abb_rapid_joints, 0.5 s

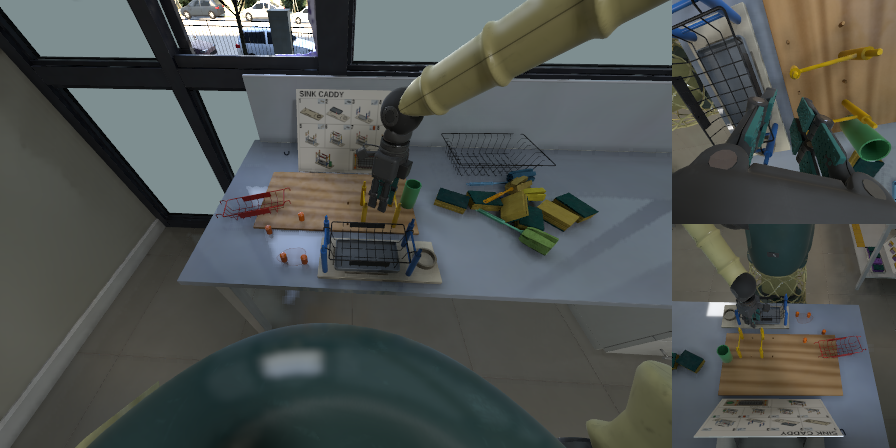R joints 146 16 35 119 -38 -49 -11, 593 -36 148, -6 3 -100, 90 -43 -7, 30. Torso joints 480. Camera 127 12 575, 64 11 -76, 16 -99 0
MoveAbsJ [145.8,15.6,35.4,118.5,-37.8,-48.7,-11.3], vmax, fine, tool0;
g_MoveTo 30.0;
Set_torso [480.3];

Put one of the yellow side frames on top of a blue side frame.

MoveAbsJ [147.7,12.6,29.6,116.3,-32.7,-45.4,1.9], vmax, fine, tool0;
